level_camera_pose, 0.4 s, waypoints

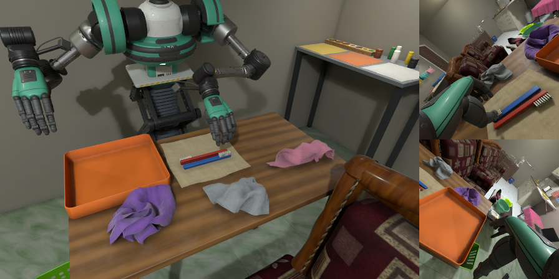R -436 349 609, 0 100 0, 46 0 -89, 96, tips 15 -12 123, 21 106 124, 4 106 125, -13 107 122, -28 104 102. L 27 460 677, 12 97 -21, -34 24 91, 30, tips 15 -24 124, 21 -70 126, 4 -70 125, -12 -70 122, -28 -72 109. Base. Camera 541, 0 56 83, 100 -1 0
R391587402500600500546500411096t500500500i500500500m500500500r500500500l500500500 L507615419512597479466524591030t500500500i500500500m500500500r500500500l500500500 B500500500

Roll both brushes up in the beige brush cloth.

L517610420503599488468513594036t500503500i500497500m500497500r500497500l500497500
